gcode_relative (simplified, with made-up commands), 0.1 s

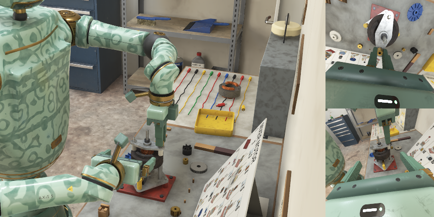R 455 -135 192, -4 95 -30, 100 4 0, 110. L 490 10 171, 1 0 -100, -2 100 0, 15. Base. Camera 818 -995 823, -27 84 -46, 95 32 2

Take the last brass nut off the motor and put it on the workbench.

T2 G91 G1 X-0.1 Y-0.4 Z0.1 A0.0 B0.0 C12.4 S0.2
